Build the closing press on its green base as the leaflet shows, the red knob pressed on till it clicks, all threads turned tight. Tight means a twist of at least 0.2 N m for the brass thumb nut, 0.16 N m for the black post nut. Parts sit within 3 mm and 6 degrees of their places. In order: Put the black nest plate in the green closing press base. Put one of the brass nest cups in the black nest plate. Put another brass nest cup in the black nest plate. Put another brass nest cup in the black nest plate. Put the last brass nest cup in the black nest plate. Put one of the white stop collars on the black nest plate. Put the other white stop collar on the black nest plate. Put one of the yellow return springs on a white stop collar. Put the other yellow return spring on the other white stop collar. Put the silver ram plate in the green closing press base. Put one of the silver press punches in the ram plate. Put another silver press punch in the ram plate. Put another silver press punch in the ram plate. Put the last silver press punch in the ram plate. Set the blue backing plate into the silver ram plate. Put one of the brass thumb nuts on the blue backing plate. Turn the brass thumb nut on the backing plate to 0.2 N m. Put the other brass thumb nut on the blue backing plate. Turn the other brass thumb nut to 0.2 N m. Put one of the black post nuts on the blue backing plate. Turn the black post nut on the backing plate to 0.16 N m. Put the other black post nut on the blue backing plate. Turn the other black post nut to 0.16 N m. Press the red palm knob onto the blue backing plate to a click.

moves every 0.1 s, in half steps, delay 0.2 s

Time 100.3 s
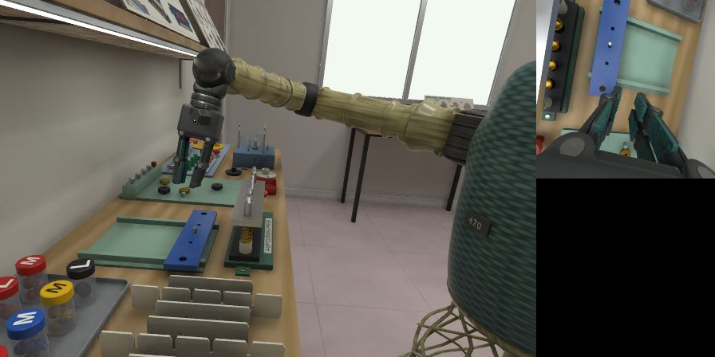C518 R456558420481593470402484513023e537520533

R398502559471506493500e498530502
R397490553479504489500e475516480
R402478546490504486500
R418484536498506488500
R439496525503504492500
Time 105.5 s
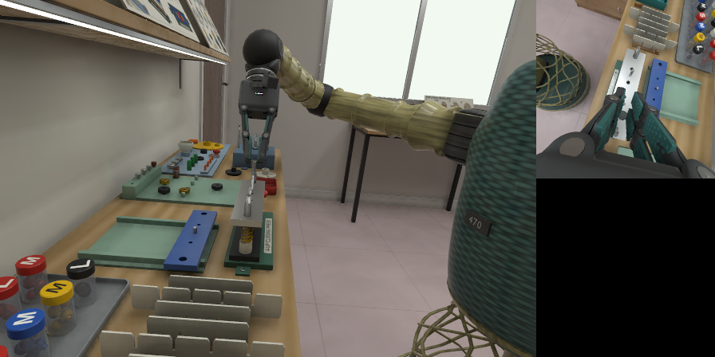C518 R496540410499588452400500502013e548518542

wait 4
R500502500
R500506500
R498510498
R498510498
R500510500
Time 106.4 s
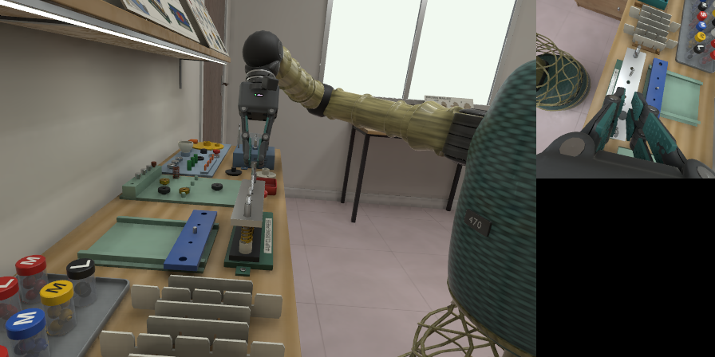C518 R495541410499588452400500502013e548518543

R500510500
R500510498e498512500
R500510498
R500512500
R500510500
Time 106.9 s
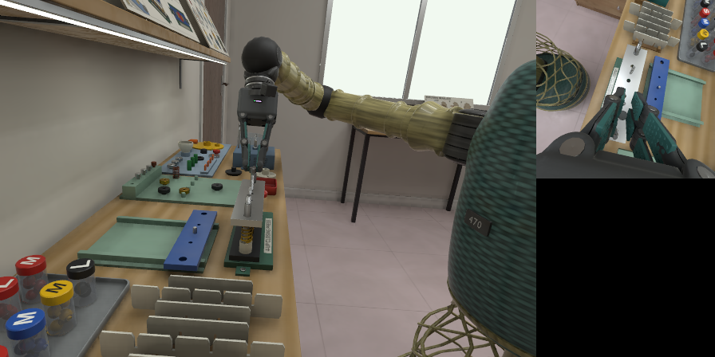C518 R495544410499588452400500502013e548520543

R500510500
R500512500
R502512500
R500510498
R500510498
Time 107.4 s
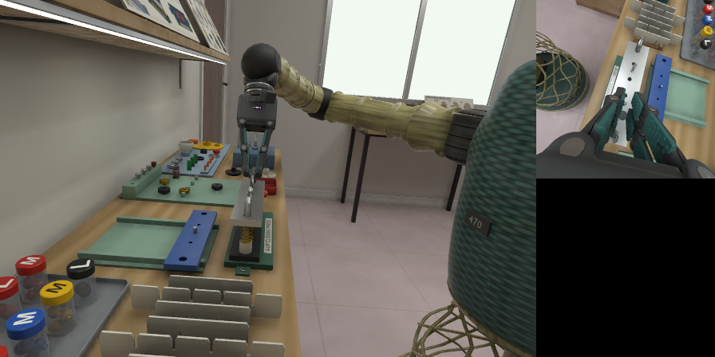C518 R495547410499588452400500502013e549521543

R500510498
R500510500
R500510500
R500510498
hold
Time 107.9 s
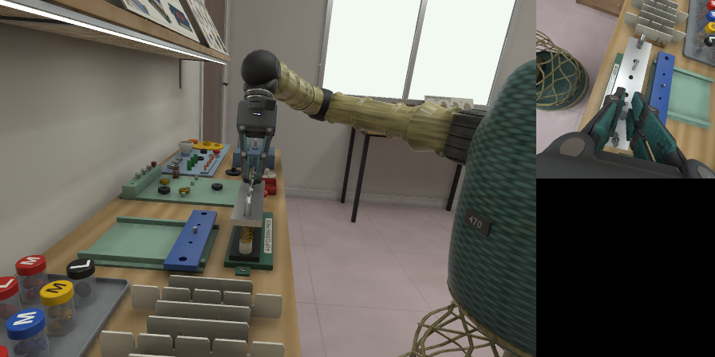C518 R495550410499588452400500502013e549522543

hold
R500500500
hold
R500500500500500500510
R500500500500500500509
hold
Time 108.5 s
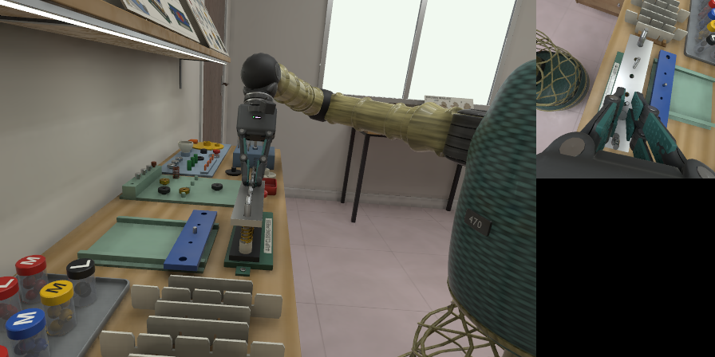C518 R495551410499588452400500502020e549522544

hold
R500498498
R500488498
R498474500
R485460504500502500500e493488493
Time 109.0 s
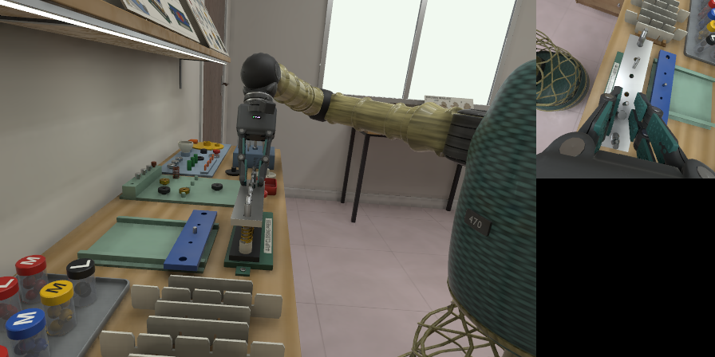C518 R495550410499588452400500502023e549522543

R466454509500504500500e489492492
R440472523498506502500e495496495
R420496534495506505500e502508502
R408522547491508507500e509524507
R402540556489510508500e520524515
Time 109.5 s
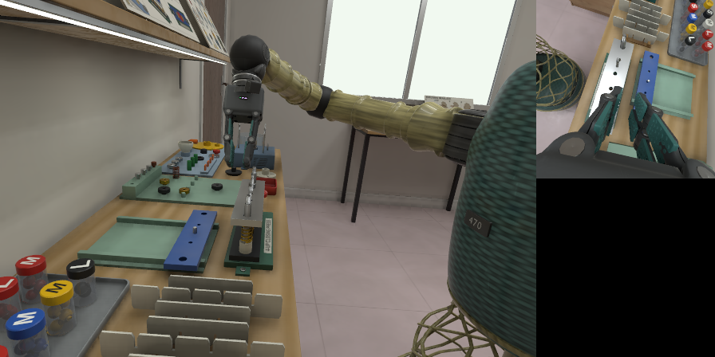C518 R483543415496587450400499505023e548521542

R401550562487512508500e524532518
R401546562487510508500e514532512
R399540561489510504500e500524500
R396532559494510501500e485518490
R394520556499508496500e466510474
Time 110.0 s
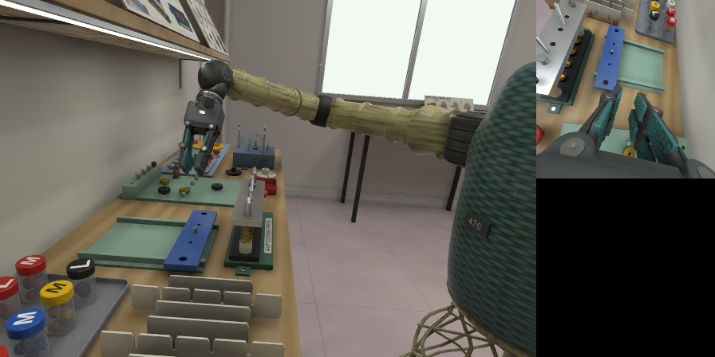C518 R455554431487580441401495515023e550528544

R390508556505506493500e449498462
R397502553511506494500e442486455
R408500546517508495500e445486453
R430502534517508497500
R452514521514504498500
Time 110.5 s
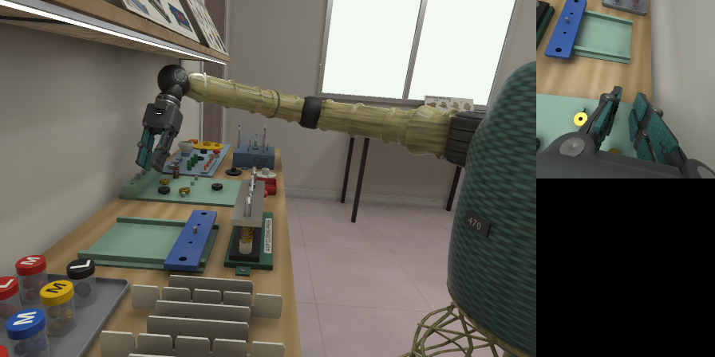C518 R425556448489585448402501521023e537527534

R474514510510502500500
R489510504506502501500
R498506500504502501500
hold
hold
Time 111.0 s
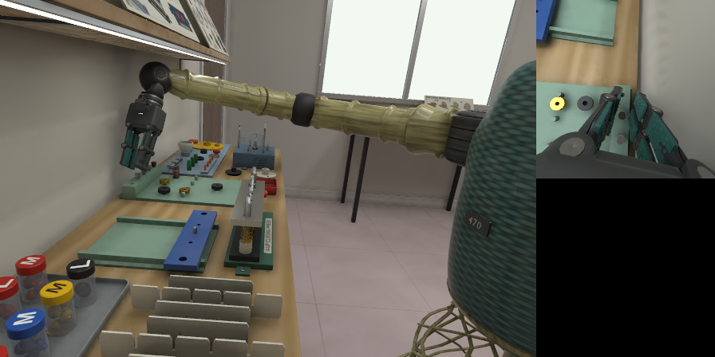C518 R420559450489588453403500523023e532526529

hold
hold
R500508500
R500518502
R498520502
R498512500
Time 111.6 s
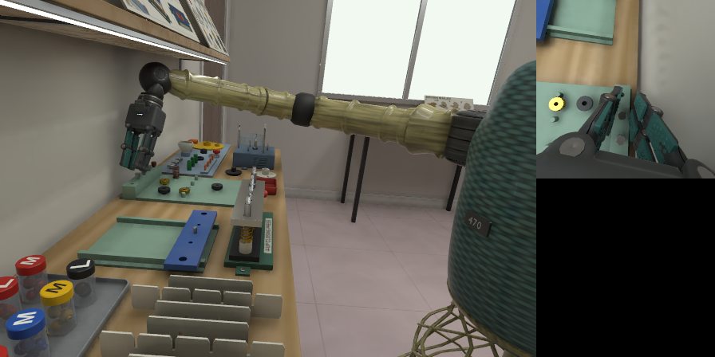C518 R419561450489588453403500523023e533526530

R500504498
hold
hold
R500498498500500500484
hold
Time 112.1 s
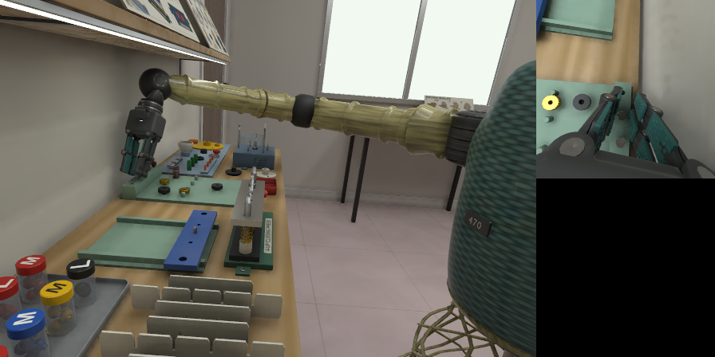C518 R419563450489588453403500523023e533527530

hold
hold
hold
hold
R500488500
R500476500e500500500
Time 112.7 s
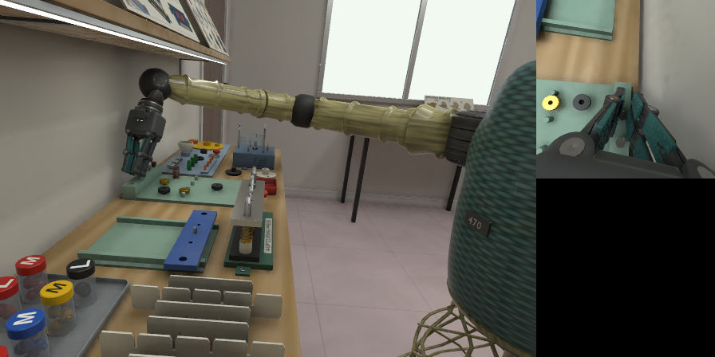C518 R419563450489588453403500523013e533527530

R502464498
R502462498
R500468498
R502484498
R507494495498498502500
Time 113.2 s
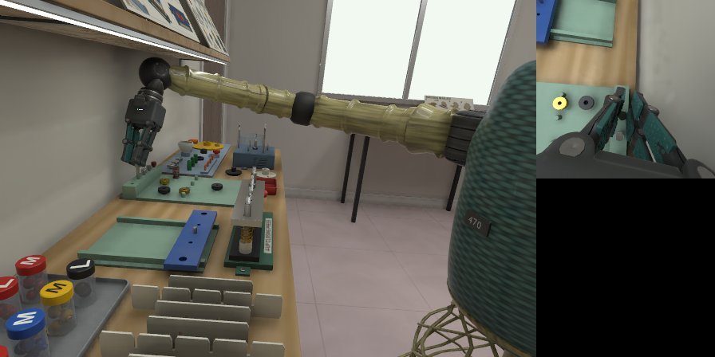C518 R419555450489588453403500523013e532524529

R518494491494498501500
R536494479488498500500
R552496467482496501500e532522531
R573502457479494505500e546528542
R591508445481494507500
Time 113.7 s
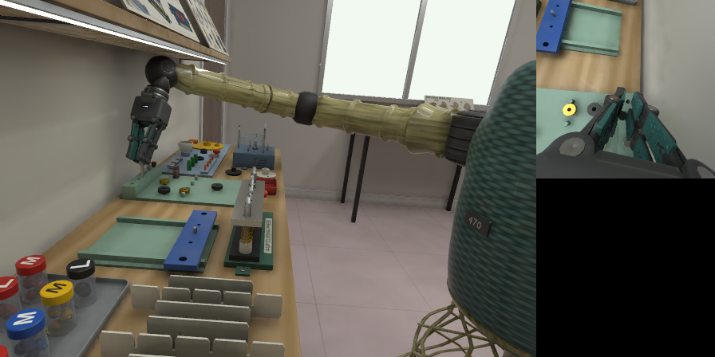C518 R427554446489583446402501521013e537526534

R602502441487494508500e554516543
R605496437495494509500
R603484435503494507500e533492523
R601472435510492504500e515482508
R595460434514492498500e493476495
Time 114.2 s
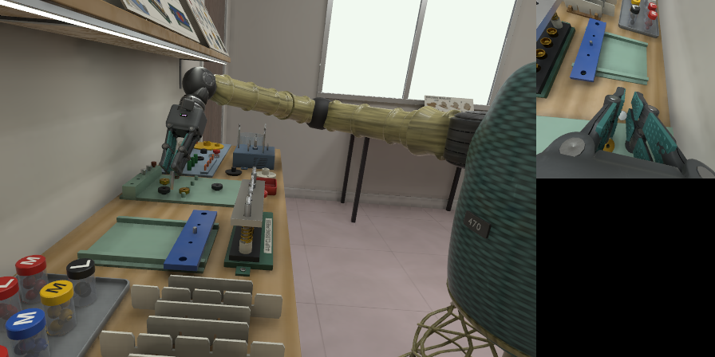C518 R454553430485578439401494516013e550529544

R592454431517490495500
R588450429515490492500
R588450427511490492500e466462472
R587456433509490493500e468472473
R582468440507490495500e471480475
